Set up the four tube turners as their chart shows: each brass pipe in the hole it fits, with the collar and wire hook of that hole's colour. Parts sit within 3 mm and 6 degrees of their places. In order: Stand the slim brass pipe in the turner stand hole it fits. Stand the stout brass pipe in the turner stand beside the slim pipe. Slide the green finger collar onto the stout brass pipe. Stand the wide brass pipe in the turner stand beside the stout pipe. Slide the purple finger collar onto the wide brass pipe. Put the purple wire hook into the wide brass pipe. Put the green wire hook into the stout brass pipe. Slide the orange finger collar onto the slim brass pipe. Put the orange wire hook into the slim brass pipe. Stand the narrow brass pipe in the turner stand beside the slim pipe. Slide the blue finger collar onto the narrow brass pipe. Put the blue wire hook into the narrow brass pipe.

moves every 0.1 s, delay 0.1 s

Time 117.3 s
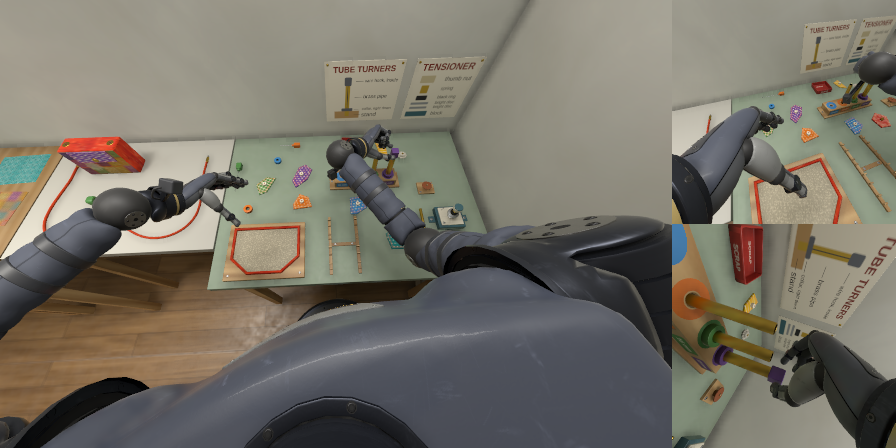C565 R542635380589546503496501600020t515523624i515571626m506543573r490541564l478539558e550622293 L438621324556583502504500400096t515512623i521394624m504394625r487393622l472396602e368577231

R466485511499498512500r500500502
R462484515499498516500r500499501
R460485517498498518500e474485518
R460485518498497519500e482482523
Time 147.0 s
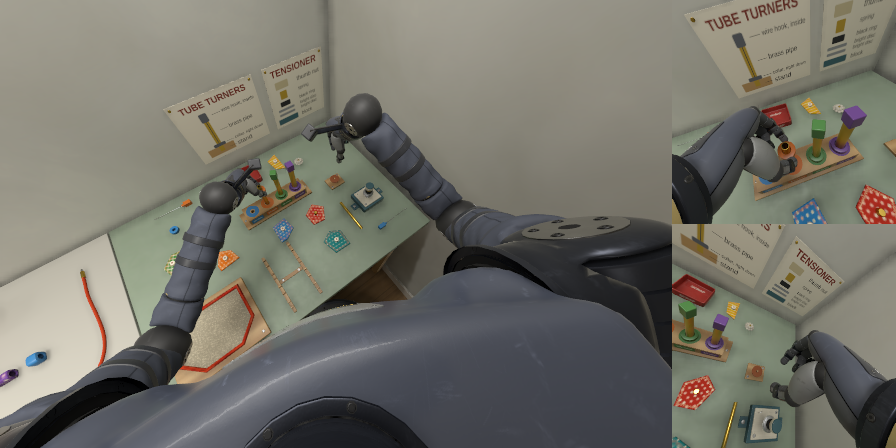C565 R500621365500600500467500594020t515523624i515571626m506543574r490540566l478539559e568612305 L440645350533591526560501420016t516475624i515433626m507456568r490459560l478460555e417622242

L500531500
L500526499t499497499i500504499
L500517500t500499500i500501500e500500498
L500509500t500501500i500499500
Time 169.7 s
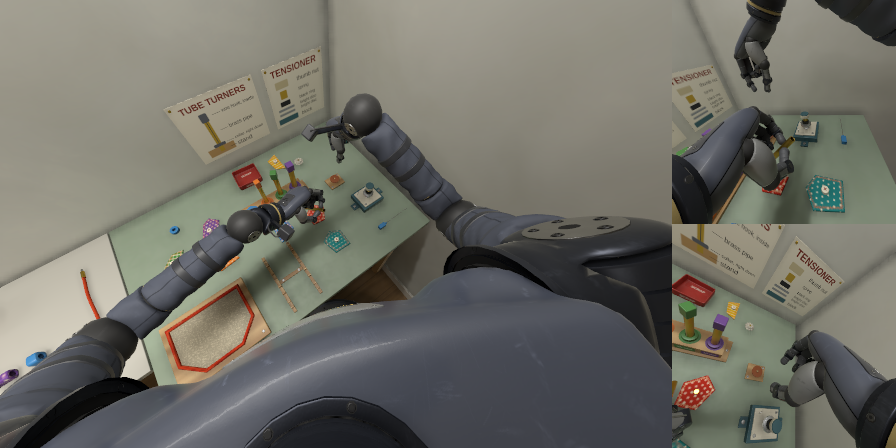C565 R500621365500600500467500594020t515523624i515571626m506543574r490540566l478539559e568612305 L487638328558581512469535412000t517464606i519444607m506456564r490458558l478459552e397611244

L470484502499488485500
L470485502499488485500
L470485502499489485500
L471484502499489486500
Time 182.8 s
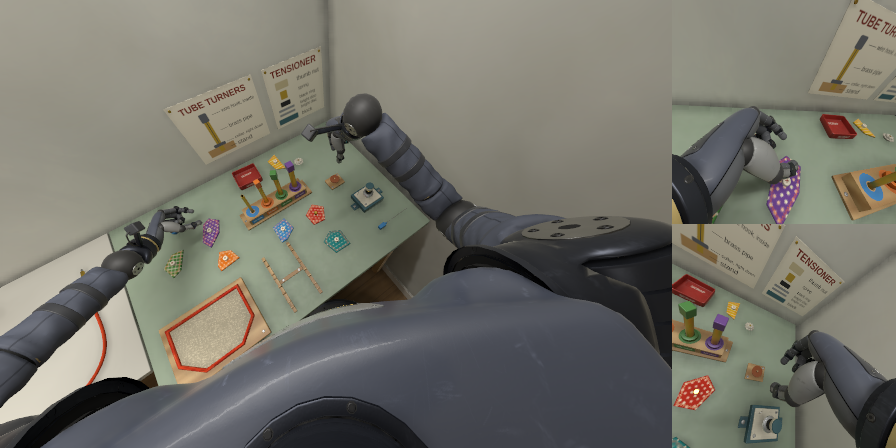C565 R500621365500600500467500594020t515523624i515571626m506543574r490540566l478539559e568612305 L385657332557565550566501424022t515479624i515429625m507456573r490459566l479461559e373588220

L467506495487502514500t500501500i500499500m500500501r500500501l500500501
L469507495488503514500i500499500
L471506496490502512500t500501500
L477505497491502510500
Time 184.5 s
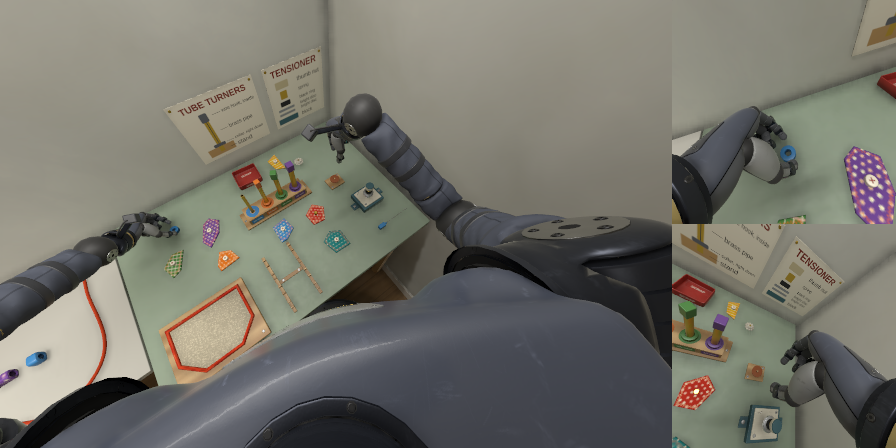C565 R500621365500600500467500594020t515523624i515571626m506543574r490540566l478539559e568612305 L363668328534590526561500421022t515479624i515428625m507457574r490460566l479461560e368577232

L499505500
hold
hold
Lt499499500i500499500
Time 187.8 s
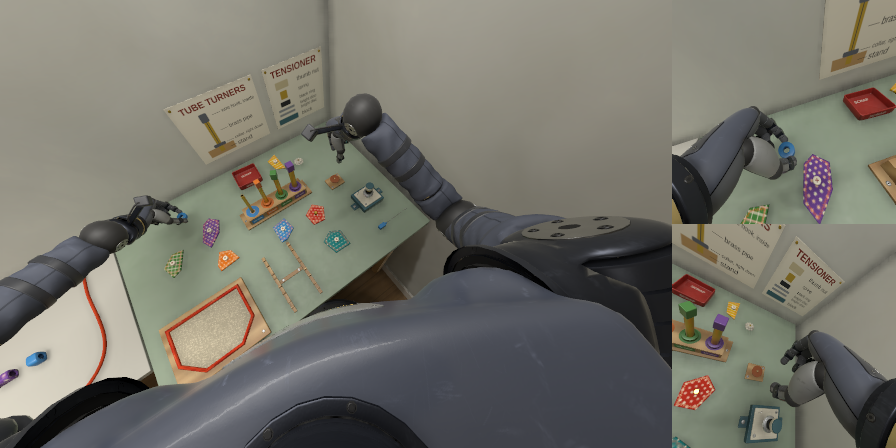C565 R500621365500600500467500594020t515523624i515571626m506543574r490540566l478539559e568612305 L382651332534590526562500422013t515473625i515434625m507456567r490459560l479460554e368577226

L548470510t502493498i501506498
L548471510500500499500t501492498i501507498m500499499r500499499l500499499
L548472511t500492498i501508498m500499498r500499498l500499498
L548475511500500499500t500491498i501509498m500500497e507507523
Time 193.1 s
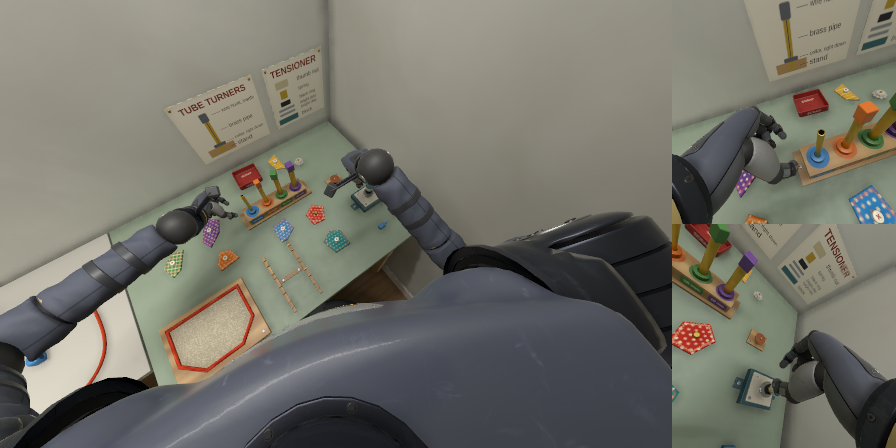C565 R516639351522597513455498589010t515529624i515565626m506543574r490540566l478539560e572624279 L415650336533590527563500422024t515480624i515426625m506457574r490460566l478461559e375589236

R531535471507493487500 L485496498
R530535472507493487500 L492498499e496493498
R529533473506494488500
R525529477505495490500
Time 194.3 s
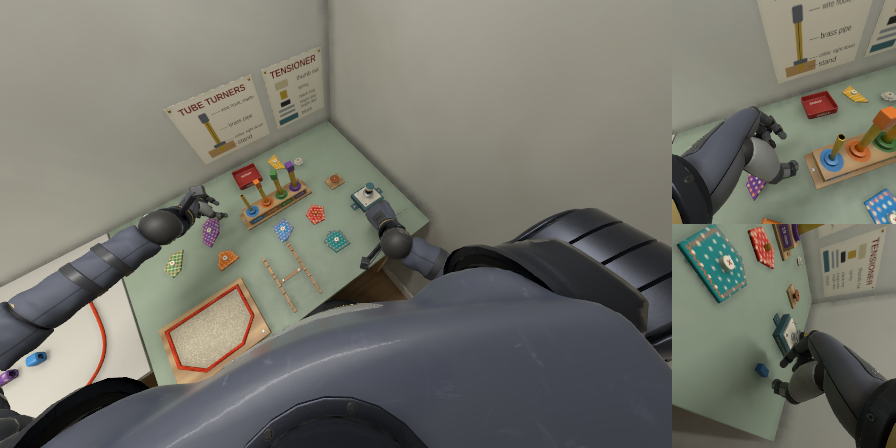C565 R538663331546582534441500580011t515528624i515565626m506543574r490540566l479539560e599614253 L410649335533590527563500422024t515480624i515426625m506457574r490460566l478461559e372585233

R499516498
R499517499
R500514499
R500508500500501500500
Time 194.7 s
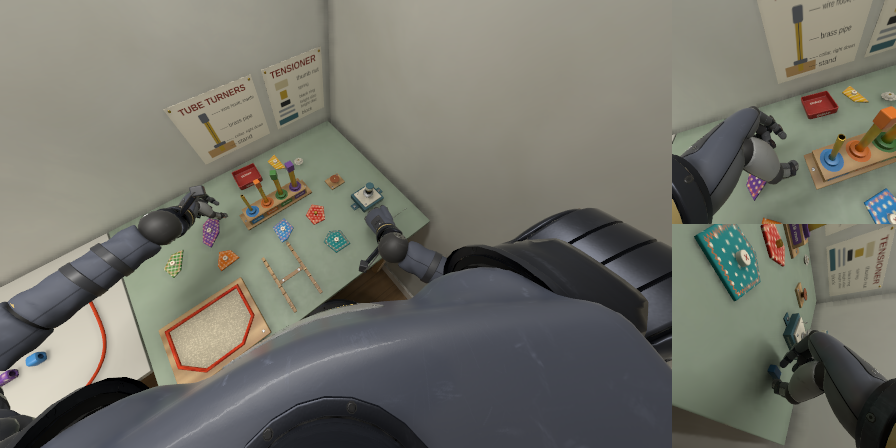C565 R538670331546582534441500580011t515528624i515565626m506543574r490540566l479539560e597615252 L410649335533590527563500422024t515480624i515426625m506457574r490460566l478461559e372585234

R500504500
R500501500
hold
Rt501504500i501495500
Ri501494500
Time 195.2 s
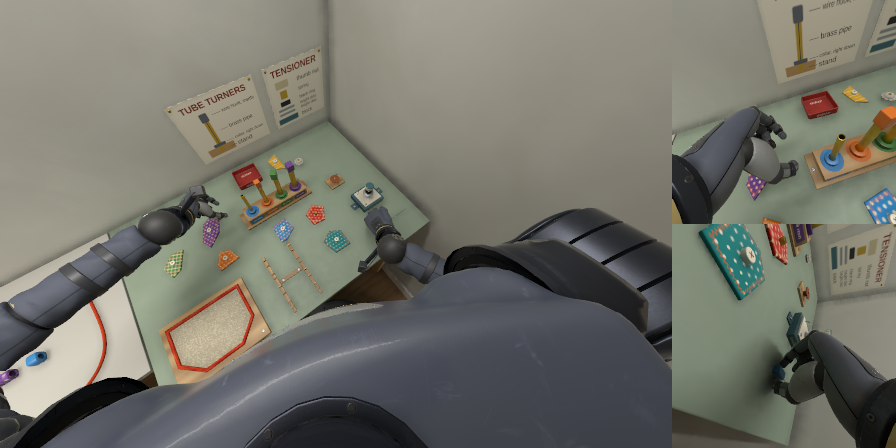C565 R538671331547582534441500581011t515528624i515565626m506543574r490540566l479539560e596615252 L410649335533590527563500422024t515480624i515426625m506457574r490460566l478461559e372585234

Rt500505500i501494500
Rt500504500i501492499
Rt500504500i501492499
Rt500504500i501492499
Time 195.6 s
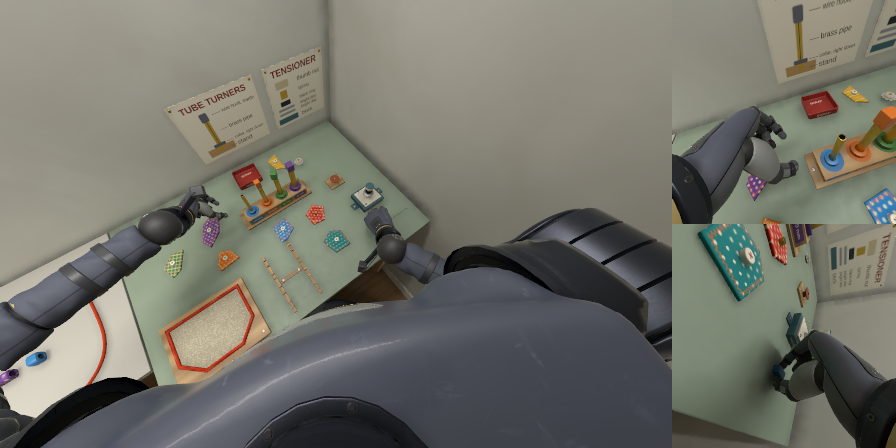C565 R538671331546582534441500581004t515533624i515561626m506543574r490540566l479539560e596615252 L410649335533590527563500422024t515480624i515426625m506457574r490460566l478461559e372585234

Rt500502499i501494498r500500499
Rt501507498i502491497m500500498r500500498l500500498
Rt501511496i502487495m500500497r500500497
Rm500500497r500500497l501500497
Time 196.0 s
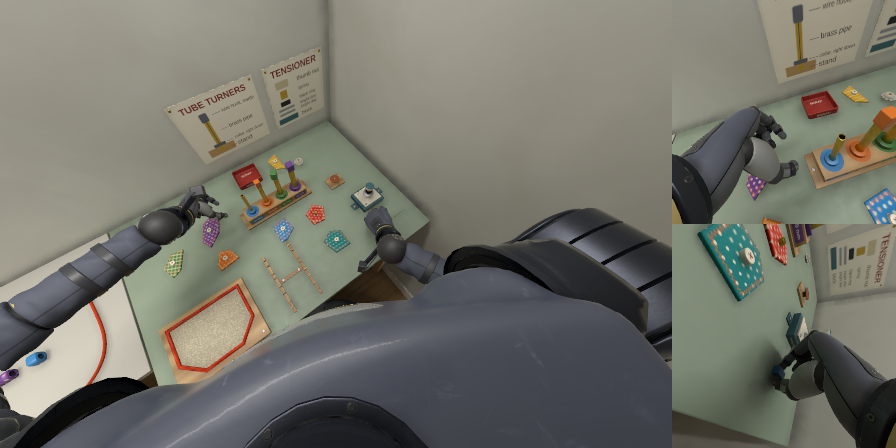C565 R538671331546582534441500581003t515533624i516559626m506544574r490540566l479539559e596615252 L410649335533590527563500422024t515480624i515426625m506457574r490460566l478461559e372585234

Rt501512497i502487496m500500497r500500497
R501499499t501511497m500500497r500500497l501501497
R501496499m500500497r500500497
R501489500t501510497i502489496m500500497r500500497l500500498
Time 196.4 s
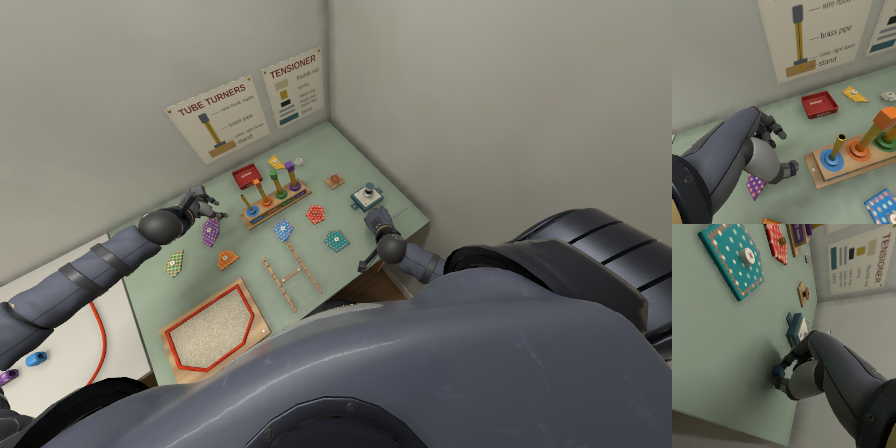C565 R538671331546582534441500581002t515534624i516558626m506544570r491540562l479540556e597615252 L410649335533590527563500422024t515480624i515426625m506457574r490460566l478461559e372585234

R500484500t500506498i501493497m500500497r500500497l500500498
R500483500t501505498i501494498m500500497r499501498
R500487500l500501499
R500493500r499502500
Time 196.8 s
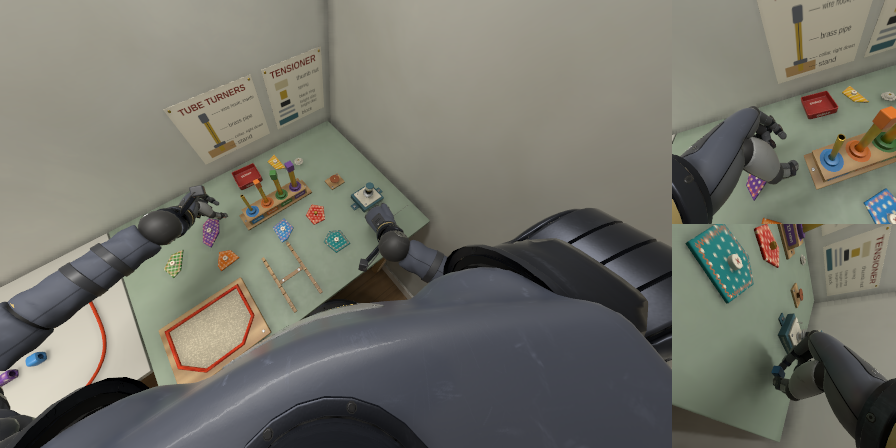C565 R538665331546582534441500581003t515533624i516558626m506544566r491540559l479540553e598614252 L410649335533590527563500422024t515480624i515426625m506457574r490460566l478461559e372585234

Rm500500501
hold
hold
R497496500498499501500
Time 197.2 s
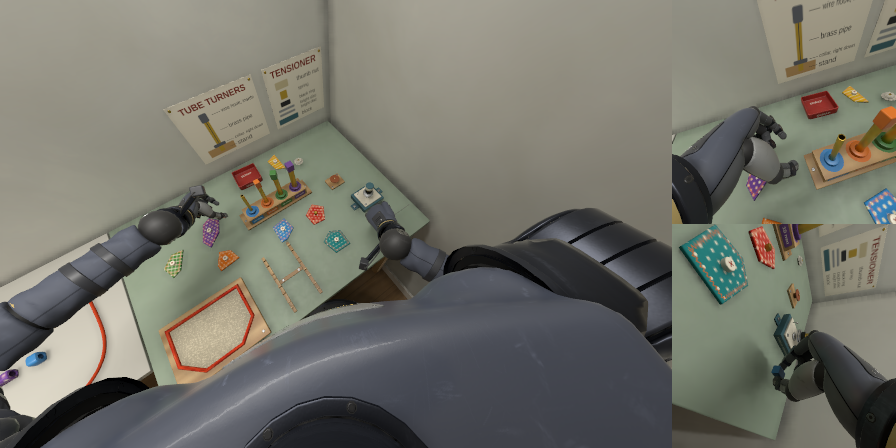C565 R538663331546582534441500581003t515533624i516558626m506544567r490542559l478541553e598614252 L410649335533590527563500422024t515480624i515426625m506457574r490460566l478461559e372585233

R493491501497499503500
R489483503495498505500
R485477503492497506500
R479471504489497508500
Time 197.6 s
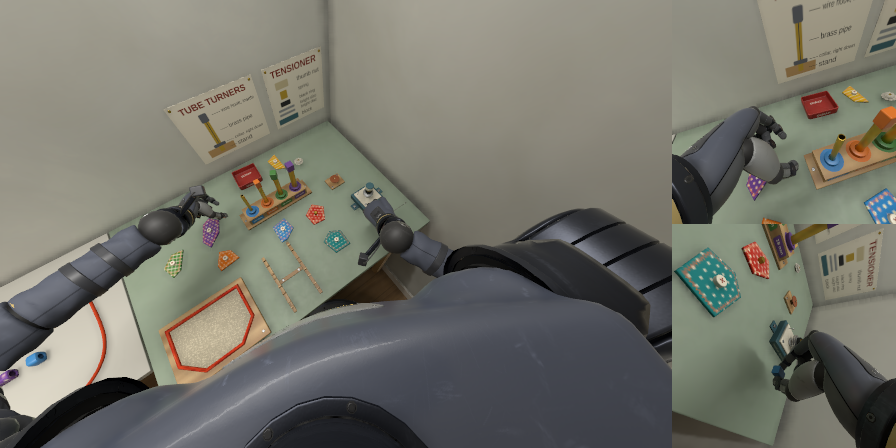C565 R535658331541586530439502579003t515533624i516558626m506544567r490542559l478541553e598614255 L410649335533590527563500422024t515480624i515426625m506457574r490460566l478461559e372585234

R473468505487497510500e489506532
R468467505486496511500t501507498r500500501l500500501
R464469506486495511500
R461473507486495512500t501506499
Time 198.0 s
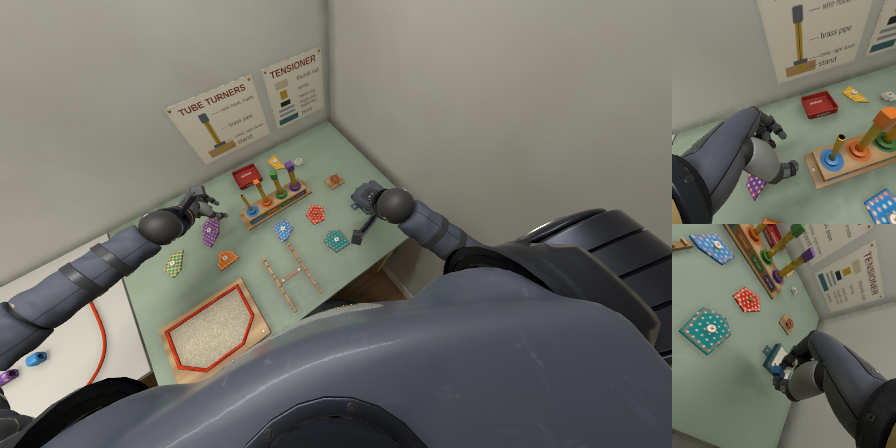C565 R522645333527595514434507575003t515533624i516558626m506544567r490542559l478541554e593617267 L410649335533590527563500422024t515480624i515426625m506457574r490460566l478461559e372585233

R458477507485495512500
R456480507485496512500
R455481507485496512500t500507498
R455482507486495512500t500506498
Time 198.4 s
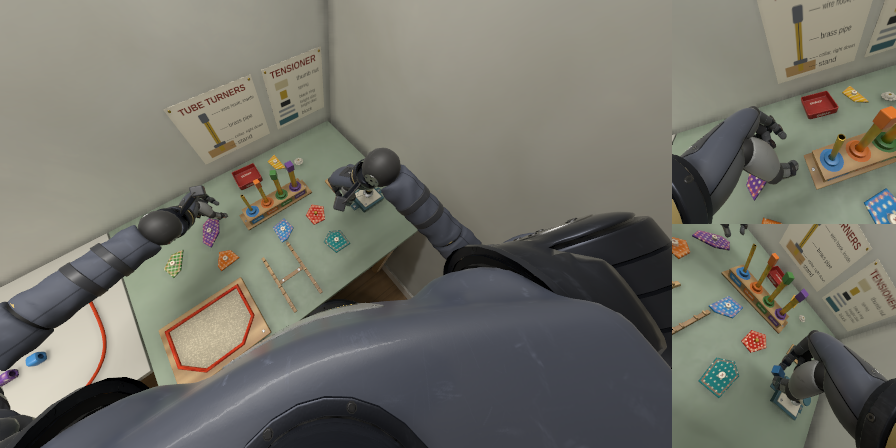C565 R503635335509599494428511568003t516533624i516558626m506544567r490542560l478541554e578621282 L410649335533590527563500422024t515480624i515426625m506457574r490460566l478461559e372585233

R455482507486495511500
R456483507486496511500
R455483508486496512500
R455483507486496512500e471489525
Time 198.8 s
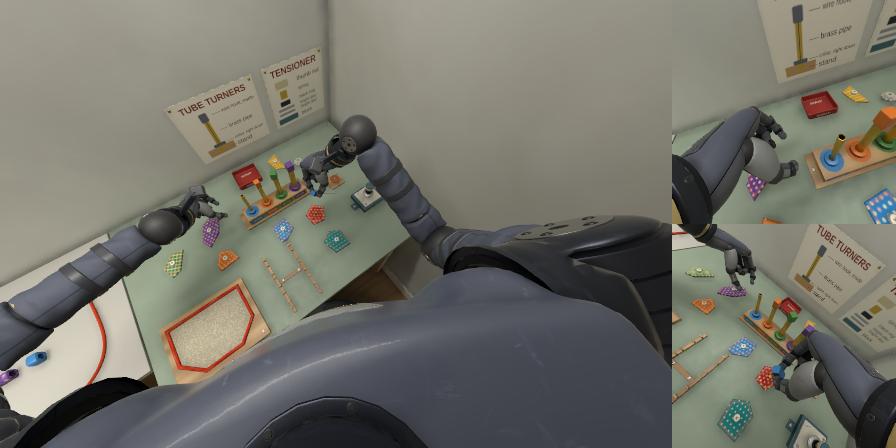C565 R483628337494596473421512560003t515533624i516558626m506544567r490542560l478541554e560621294 L410649335533590527563500422024t515480624i515426625m506457574r490460566l478461559e372585233

R455483507486496512500e481483531
R455484508486496512500t501508498i501492498r500500499l501500499e483480530
R455484508486496512500t501509498i501491498m500500499r500500498e483478529
R455484507486496512500t501510497i501490497m500501498r500501498l500500498e484476528
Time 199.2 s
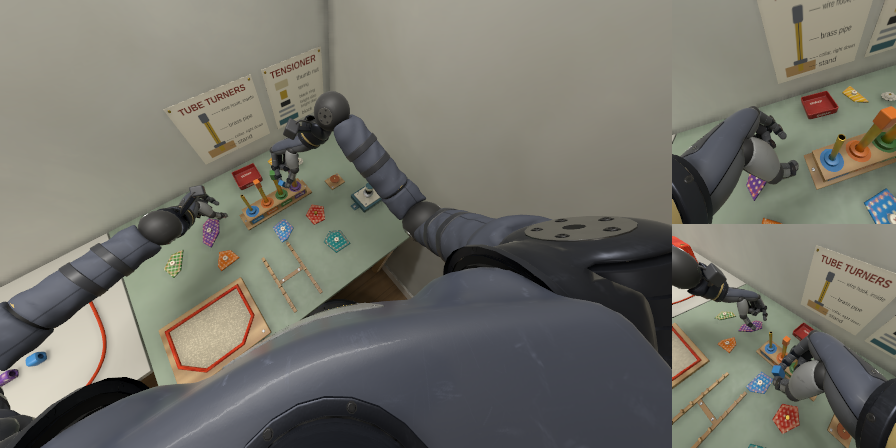C565 R462620340481586453415510552003t515534624i516558626m506544567r490542559l478541554e549614306 L410649335533590527563500422024t515480624i515426625m506457574r490460566l478461559e372585233

R455485507486496512500t501511497i502489496m500500497r500501498e483475527
R456485507486496512500t501512496i502487495m500501498r500501498l500501498e476478520
R459486507487497511500m500500498e467483511
R464489506489497509500i502488496e467487504
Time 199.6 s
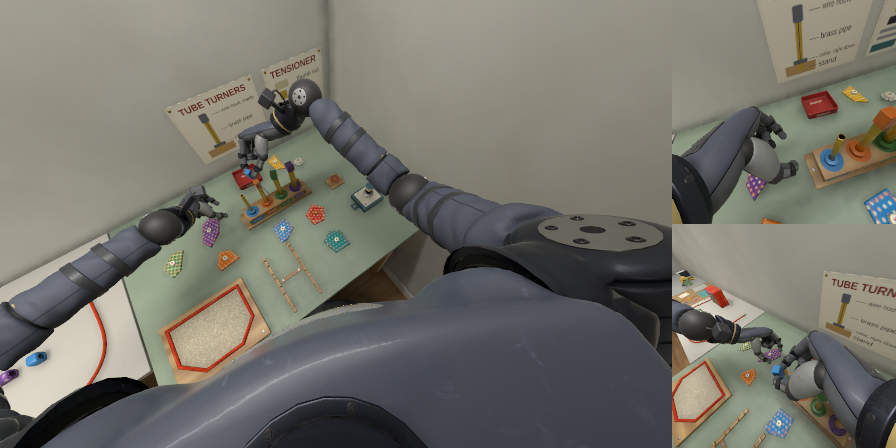C565 R443612342471570434411505545002t515534624i516558626m507545564r490543557l478542551e540604317 L410649334533590527563500422024t515480624i515426625m506457574r490460566l478461559e372585233

R471491504491498508500m500500499
R480493503494499506500t502510498i502490497
R488496502496499503500t501508498i501491497
R494498501t501505499i501494498m500500501
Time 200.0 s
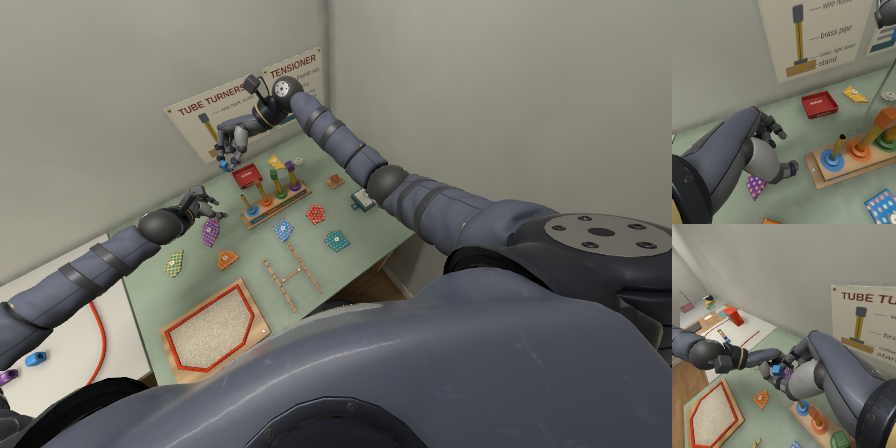C565 R431608344467558425409501541003t515534624i516558626m507545563r490543556l478542551e528598318 L410648335533590527563500422024t515480624i515426625m506457574r490460566l478461559e372585234

Rm500500502r500500501l501499501
Rm500499503r500499502l501499502
hold
hold
R500501500501500501500
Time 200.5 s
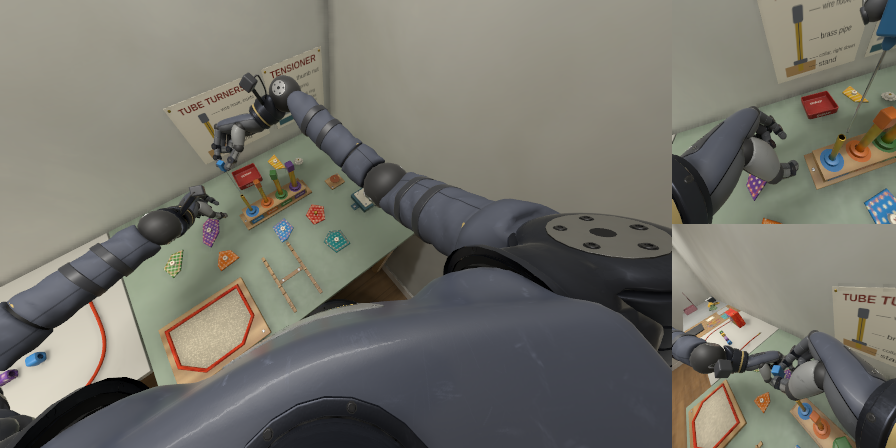C565 R430608344467557425409502541003t516534624i516558626m507544566r490542558l479541553e526597319 L410648335533590527563500422024t515480624i515426625m506457574r490460566l478461559e372585234

R500503500
R500505499501500501500
R499507499
R499511499500500501500
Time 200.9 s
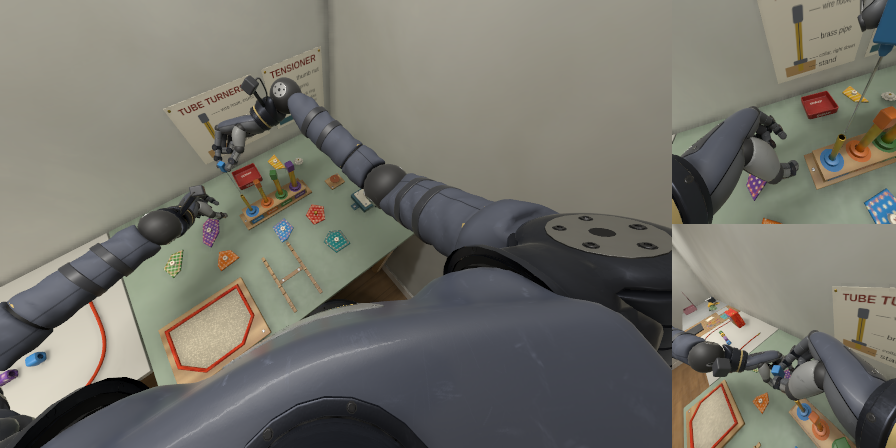C565 R430609344467558425409500541003t516534624i516558626m507544566r490542558l479541553e526598318 L410648335533590527563500422024t515480624i515426625m506457574r490460566l478461559e372585233

R500515499
R500522500
R500528500
R500532500
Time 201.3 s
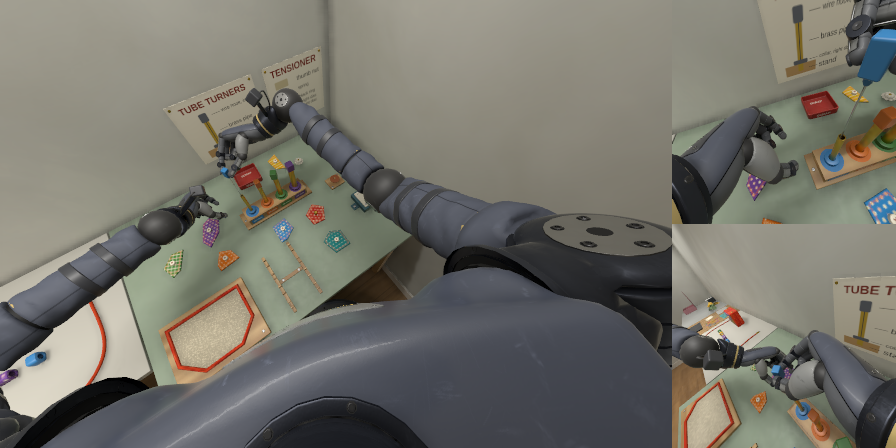C565 R430616343466557425409499541003t516534624i516558626m507544566r490542558l479541553e526600317 L410648335533590527563500422024t515480624i515426625m506457574r490460566l478461559e372585234

R500532500e502501499
R500525500e503498501
R501516501
R501508500
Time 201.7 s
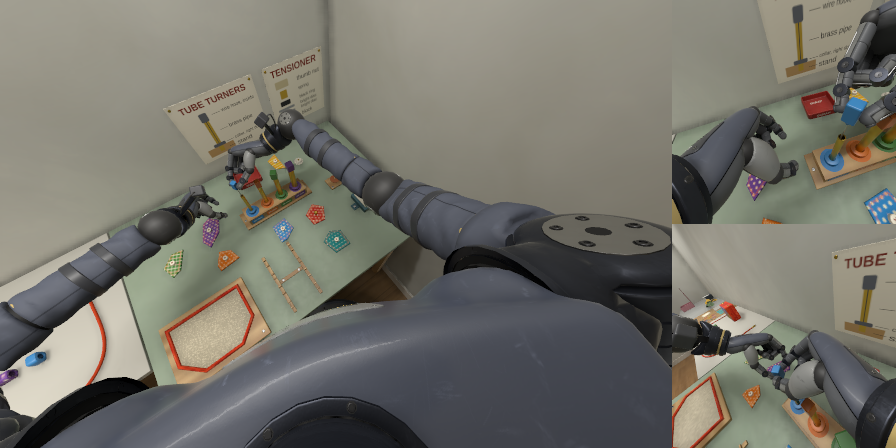C565 R430629343466557425409499541003t516534624i516558626m507544566r490542558l479541553e525600316 L410648335533590527563500422024t515480624i515426625m506457574r490460566l478461559e372585233

hold
hold
hold
R500502500
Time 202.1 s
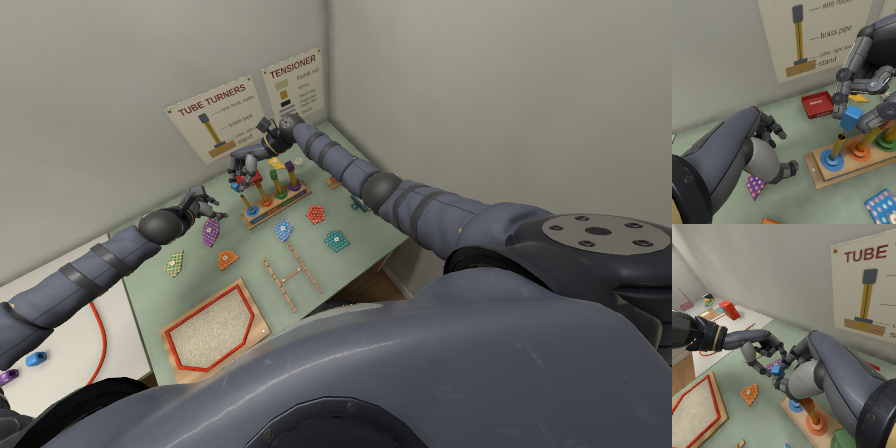C565 R430631343466557425409499541003t516534624i516558626m507544566r490542558l479541553e525600315 L410649335533590527563500422024t515480624i515426625m506457574r490460566l478461559e372585234

R500505500
R500508499
R500511499
R500512500e500498500
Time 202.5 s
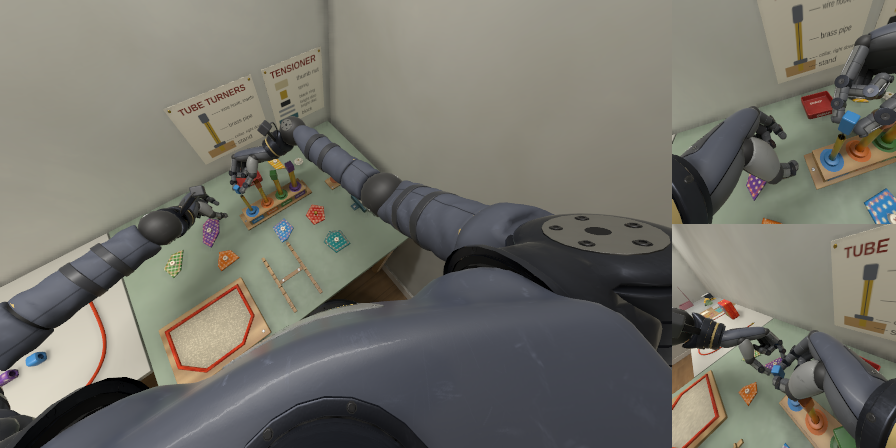C565 R430633343466557425409499541003t516534624i516558626m507544566r490542558l479541553e524601315 L410649335533590527563500422024t515480624i515426625m506457574r490460566l478461559e372585233

R500510500t501505499i501496499m500500501r500500501l500500501e501497503
R500507501t500502500i500499500e502497502
R500505500t500499500i500501500m500500499r500500499l500500499e501498502
Rt500498500i500502500m500500499r500500499l500500499
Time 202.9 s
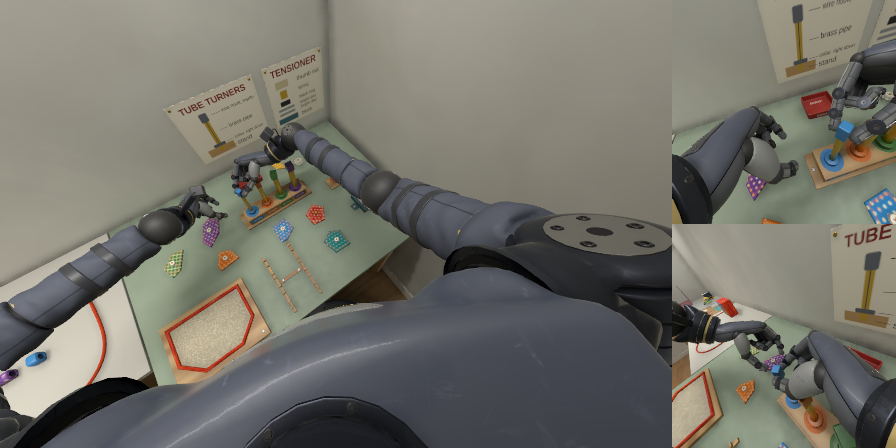C565 R430637343466557425409499541003t516533625i516559626m507544567r490542559l478541554e524600316 L410649334533590527563500422024t515480624i515426625m506457574r490460566l478461559e372585233

Rt500496500i500503500
Rt500495500i499504500
Rt500494500i499507500m500500502r500500502l501499502
Ri499505499m500501504l501498503
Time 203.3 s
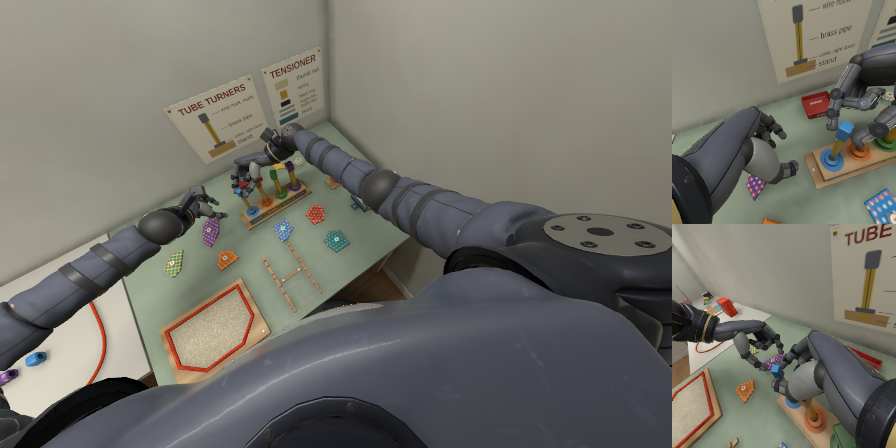C565 R430638343466557425409499541010t516529625i516563626m507544566r490542558l478541553e524599316 L410648335533590527563500422024t515480624i515426625m506457574r490460566l478461559e372585233

Rt499499499m500500504r500497504l501499506
R500499500m500501504r500497504
R501496501t500501500r500498503l500500503
R502490502m499500502r500500502l500500502
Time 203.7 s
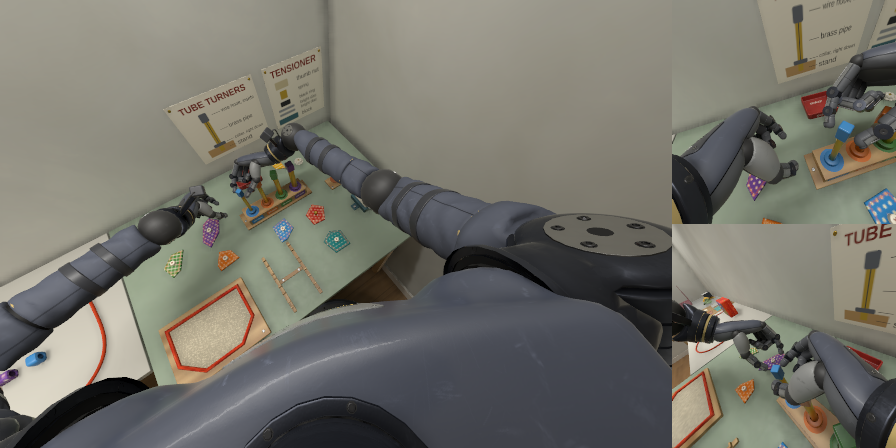C565 R430637343466557425409499541014t515527624i515567625m507544571r490539563l479539558e524599316 L410648335533590527563500422024t515480624i515426625m506457574r490460566l478461559e372585234

R504483502m499500502
R506476502r500501501
R509469502m500500502r500501501
R511464501r500501501
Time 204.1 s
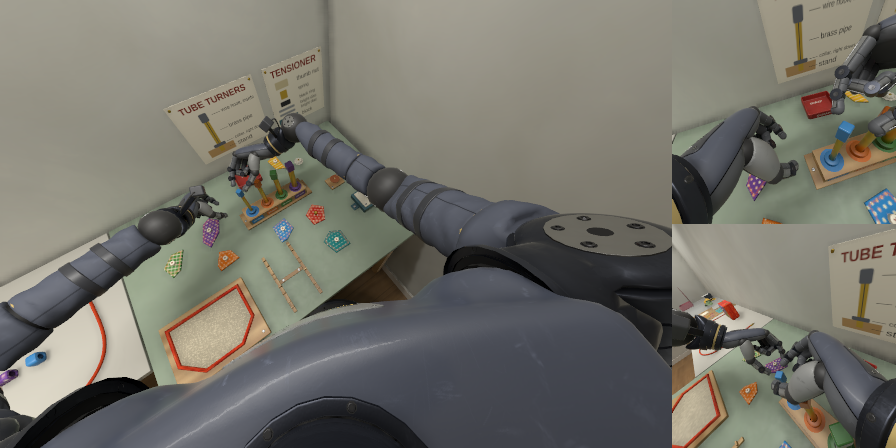C565 R432629344466557425409499541014t515527624i515567625m506544573r490539565l479539560e528599317 L410648335533590527563500422024t515480624i515426625m506457574r490460566l478461559e372585233

R511465500m500499501r500501501
R511470499m500499501
R509478499
R506486499
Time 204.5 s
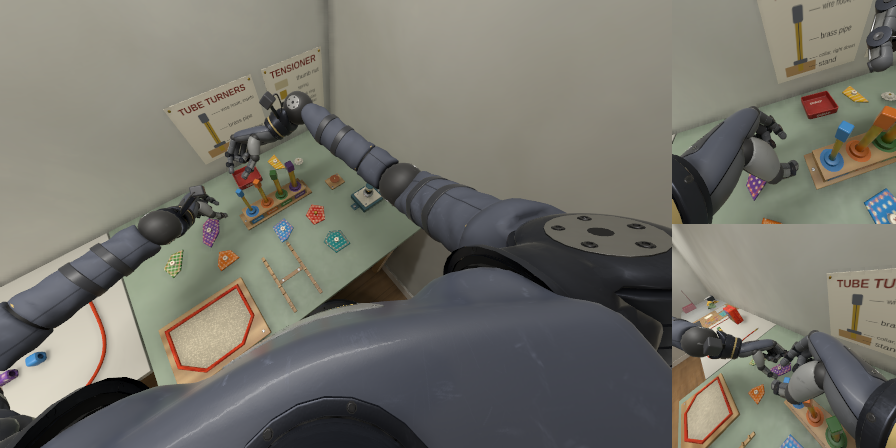C565 R436615344466558426409499541014t515527624i515567625m506543574r490540566l479539560e535599320 L410648335533590527563500422024t515480624i515426625m506457574r490460566l478461559e372585233

R502493500
R500498500
hold
hold
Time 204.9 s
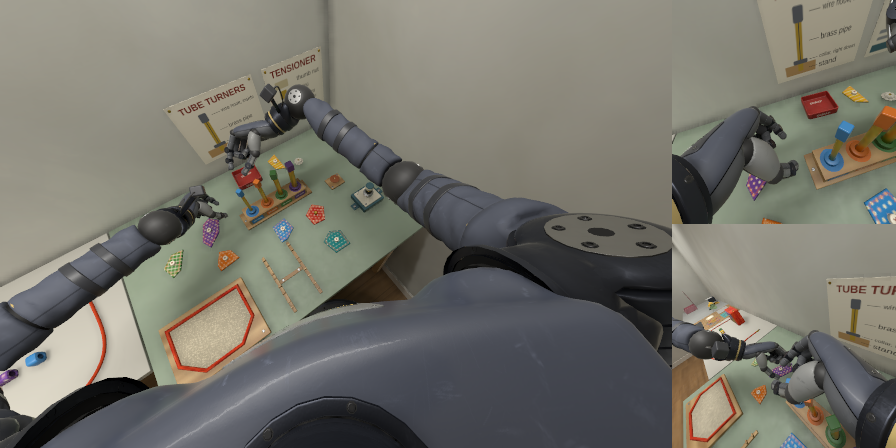C565 R437613344466557425409499541013t515527624i515567625m506543574r490540566l479539560e536598321 L410648335533590527563500422024t515480624i515426625m506457574r490460566l478461559e372585233

hold
hold
hold
hold
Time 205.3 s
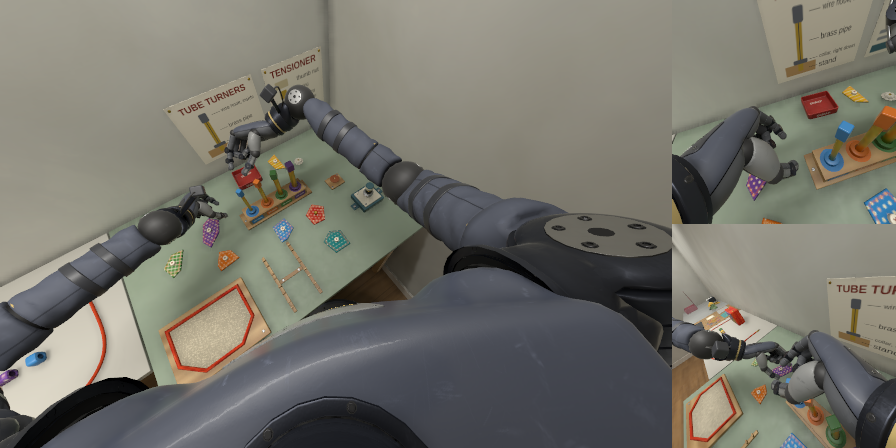C565 R437613344466557425409499541013t515527624i515567625m506543574r490540566l479539560e536599321 L410648335533590527563500422024t515480624i515426625m506457574r490460566l478461559e372585233

hold
hold
hold
hold
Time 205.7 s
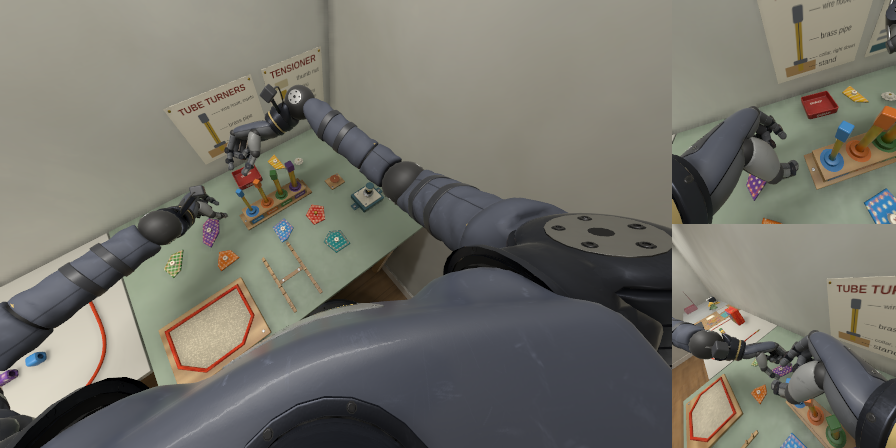C565 R437613344466557425409499541013t515527624i515567625m506543574r490540566l479539560e536598321 L410648335533590527563500422024t515480624i515426625m506457574r490460566l478461559e372585233

done
